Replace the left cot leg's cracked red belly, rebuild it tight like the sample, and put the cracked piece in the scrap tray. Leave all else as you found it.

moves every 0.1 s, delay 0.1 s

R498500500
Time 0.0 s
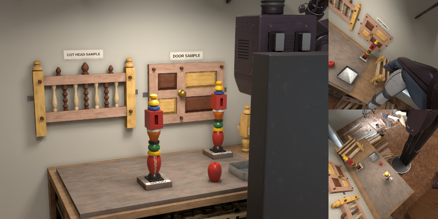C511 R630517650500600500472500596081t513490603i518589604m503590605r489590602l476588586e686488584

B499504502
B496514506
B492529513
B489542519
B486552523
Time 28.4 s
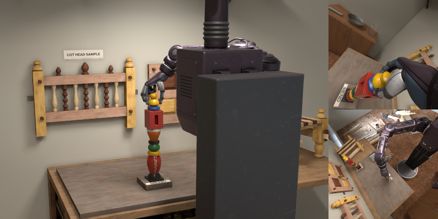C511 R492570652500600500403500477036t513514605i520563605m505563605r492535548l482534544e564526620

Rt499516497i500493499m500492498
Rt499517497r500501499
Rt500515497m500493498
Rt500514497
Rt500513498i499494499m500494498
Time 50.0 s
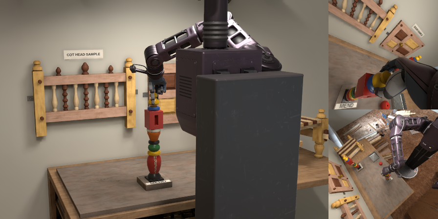C511 R492570652500600499490501599034t513516604i521563605m505563605r492534552l483533547e557502614

R499499499500438500500t501520495i498489498m500489498r500500498l500500498
R499499498500442501500t500515497i499492499m501493499r500500498l500500498
R498499498500447501500t499510498i499494499m501494499r500500498
R498499499500451501500t499506499i500496500m500496499r500500498l500501498e516524506
R499499499500453501500t499505499i500497500m500497499r500501499l500501499
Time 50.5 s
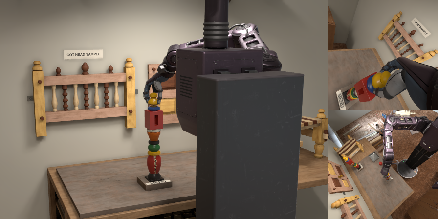C511 R492569652501600499413501550036t513514604i520563605m505563605r492534549l482534544e573512618

R499499498501454501500t499506499m500496499l500501500
R499500498501452500500t499511498i499494499m500494499r500501500
R499499497501446500500t500515497i499493498m500493498r500501499e469526504
R499499496500451500500t500516497i499492498m500492498l500500499
R499499496500470501500
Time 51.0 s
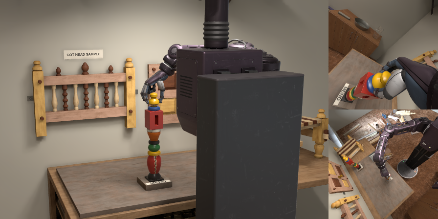C511 R492569652500600500405500470036t513514604i520563605m505563605r492535548l482535544e565525620

Rt500517497m500492498r499501499
Rl500501499
hold
hold
hold
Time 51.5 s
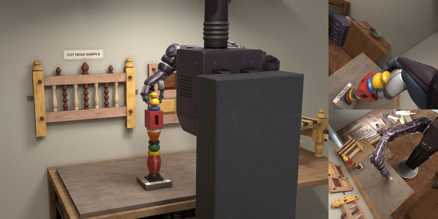C511 R492569652500600499408499461035t512515604i520563605m505563605r491536547l481535543e562526620

R498499499t500515497i499493499
hold
R499499499m501493498
Rt500514497
Rt500514498
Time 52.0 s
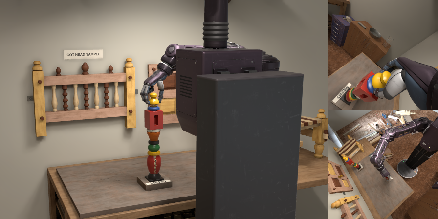C511 R492569652500600500408500461036t512514604i520563605m505563605r491536547l481536543e562526620

Ri499494499
Rt500512498i499495499m500494498
R499499498501501500500t500505500i500498500m500498500
R499499498500506500500t500499500i500501500m500501500
R500499499500524499500t500497500i500503500m500503500
R500499500500544499500t500496500i500505500m500505500e534480499
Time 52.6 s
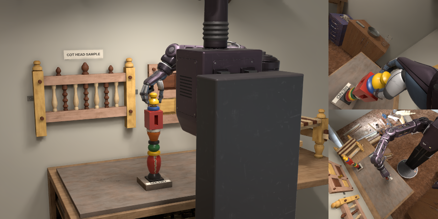C511 R492569653501600500404501473040t511512605i520564605m506564605r491536547l481536543e565525620

R500499499501552500500
R500499498500551501500i500503500m500503500r500500501l500500501e518459492
R499499497500548502500t501499500m500502500r500500503l501498503
R498499498500546501500t501500500r500498505l501497504
R498499498499546501500i500501500r500499503l500499503e485472491
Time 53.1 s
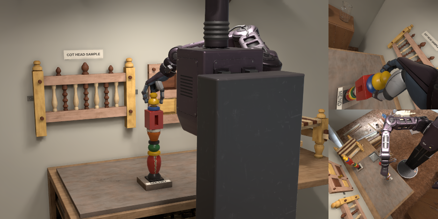C511 R492569653501600500415500553047t512509605i520568605m506569605r491535550l482534545e571507617

R499499499499550500500r500498503l500500502e481489496
R500499500500556500500r500499503l500500501e476498498
R500499500501560500500l500500501
R500499499501561500500l500500501e453493491
R499499498500562500500r500500502l501500501
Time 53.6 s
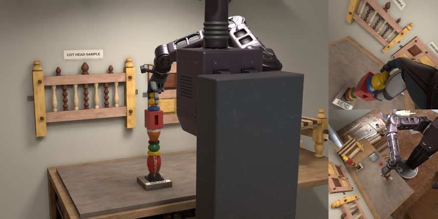C511 R493569653500600500492500600047t512509605i520569605m506569605r491534554l481533548e557503614

R499499498500563500500l501500501e442499484
R500500497500548500500l500500501
R500499497500525500500l500500501e474499490
hold
R501499498500501500500t500501500i500499500m500499500
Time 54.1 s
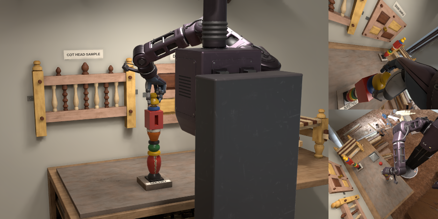C511 R492569653500600500553500585047t512509605i520569605m506569605r491533556l482533549e540502609

Rt500505500i500495500m500495500
hold
Rt500505500i500495500m500495500
Ri500499500m500499500r500500499
Rt501516497i499494499m500494498r500500498l501500499
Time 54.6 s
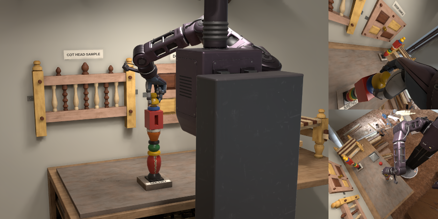C511 R492569653500600500553500585038t512513605i520564605m506564605r491533555l482533549e540502609

Rt503528492i498487497m499488496r500500497l501500498
Rt504532489i498484496m499485495
Rt503528492i499485497m499487496r500500497l500500498
R500499499500499500500t503526492i499484497m500486496l500500498
R500499499500497500500t502522494i499487498m500488497r500500498
R499499499500483500500t501517496i499490498m500492498r500500498l500501498
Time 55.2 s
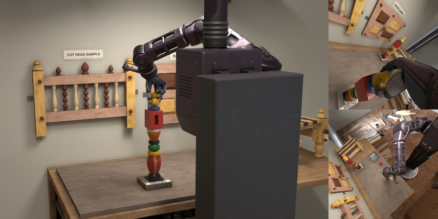C511 R493569653500600500552500585034t512516604i520563605m505562605r491533551l482533546e541502609

R499499499500461500500t501512498i499493499m500494499r500500498
R500500499500445500500t500509498i499495499m501496499r500501498l500501498
R500500498500439500500t500507499i499496499m501497499e555505515
R499499498500439500500t500505500i499497500m501498500r500501499
R498499498500439500500t500509499i499495499m500497499r500501500
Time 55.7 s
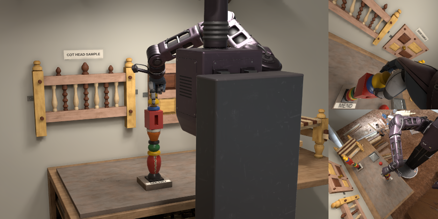C511 R492569653500600500481501598036t513514604i520563605m505562605r492534549l482535544e561502614

R498499498500442501500t500515498i499493499m500494499r500501500e538517508
R498499498500448501500t500518497i499491499m500492498r500501499
R499499499500453501500t501516497m500493498e518524507
R499500499501453500500t501514497i499492499r500501499
R499500499501452500500t502511498i499494499m500495499r500501499
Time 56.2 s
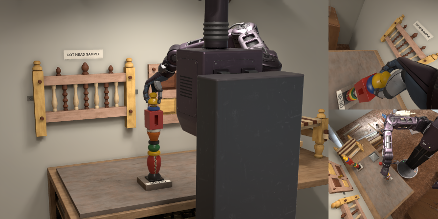C511 R492569653500600499411501546035t511515605i520563606m505562605r492535548l482535543e573513618

R499500498500448500500t501509499i500495499m500496499
R499500498500444500500t501509499i500496499m500497499
R499500497500450501500t501508499e462520501
R499499496501470501500t501509499i499495499m500496499
Rt501512498i499494499m500495499
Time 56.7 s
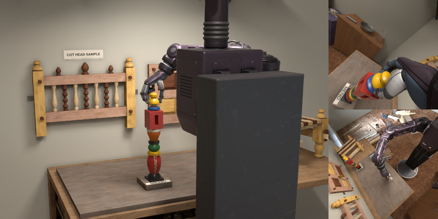C511 R492569653500600499406499465036t512514605i520563605m505563605r492536547l482535543e562526620

Rt501514498i499493499m500494499
hold
Rl500501499
Rt501512498i499494499
Rt501510498m500495499
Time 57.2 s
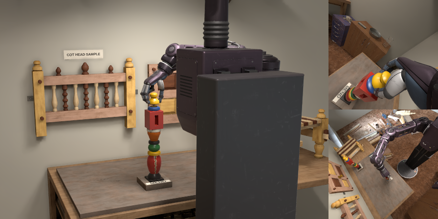C511 R492569652500600500408500461036t512514605i520563605m505562605r492536547l482535543e562526620

R499498499m500496499
R499496499t501509499i499495499
R499494498t501512498i499494499m500495498
R499495498t502514498i499493499m500494498
Rt502515498
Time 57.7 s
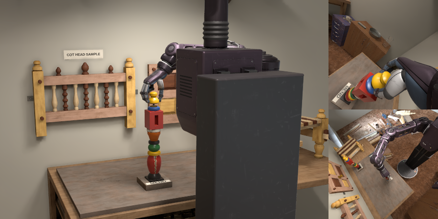C511 R492568652500600500408500461036t512514604i520563605m505562605r492536547l481536543e561525620

Rt502516497i499492499
hold
Rt501514498i499493499
Rt501513498m500495499
Rt500512498i499494499
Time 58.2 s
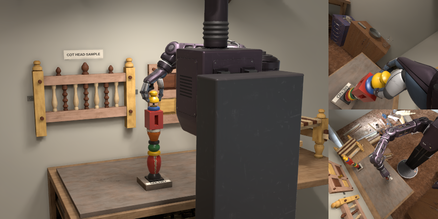C511 R492567652500600500408500461036t512514605i520563605m505562605r492536547l481536543e561525620

R500499498t500511498m500496499
hold
R500499498t501510498
Rt501511498
Rt501513498m500495499
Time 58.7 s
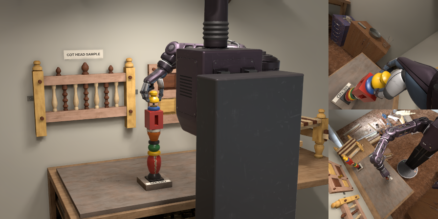C511 R492567652500600500408500461036t512514604i520563605m505562605r492536547l481536543e562525620

Rt502514498i499493499m500494499
R500499498t502515498
R500493498t502514498
R500485498t501513498
R500481496t501511499i499494499m500495499
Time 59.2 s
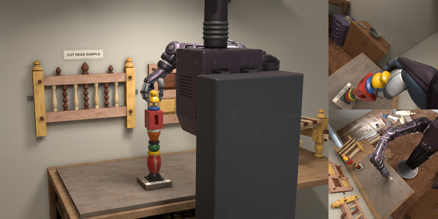C511 R492566652500600500408500461036t512515605i520563606m505563606r492536547l481536543e562524620

R501483494500501500500t501510499m500496499
R503493491500503500500t501509499i499495499
R506503487500505500500t500508499m500497499l501499501
R509515481500508500500t500507499i500496499r500500501
R513523475500510500500r500499501e536502500
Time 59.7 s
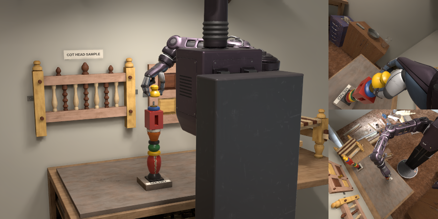C511 R494563649500600500406500466036t512514605i520563605m505563606r492536547l482535543e570522620

R516530469500512500500t501509499i500495499l500500501e541502497
R518534465500514500500t501512498i499494499m500495499e540501495
R517538465499514500500t501513498i499493499r500501499l500500499
R515541469499512500500
R511547477499510500500
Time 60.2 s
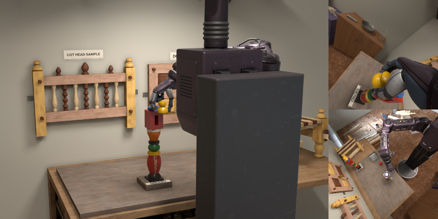C511 R502579634500600500401500487036t512514605i520563605m505563605r492536548l482535543e587524618

R509552485500509500500t501512498
R506557492500508500500e500519501
R505558496500507500500
R504559497500506500500t501511498i499494499
R504560497500506500500
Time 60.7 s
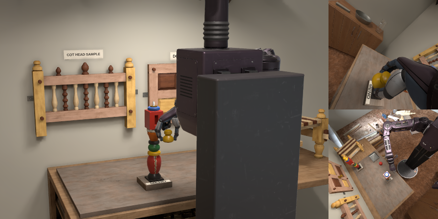C511 R506606629500600500400500501036t512514605i520563605m505563605r492536547l482535543e587535618

R504560497500506500500
R505560498501507500500t501512498
R504557498501506500500t501513498i499493499m500494498
R503555498501505500500l500501500e489536493
R501546499500504500500e487529494
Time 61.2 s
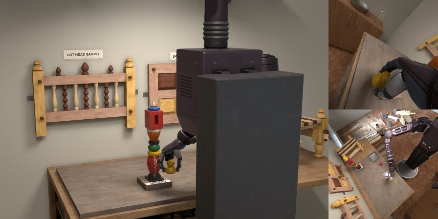C511 R508635628500600499401500512036t512514604i520563605m505562605r492536547l482535543e582553617

R501537499e487522495
R501526499e490515496
R500518499501500500500t501511498i499494499m500496499e492510497
R499509500t500504500i500498500m500498500e495505499
Rt500499500i500501500m500501500e498502500
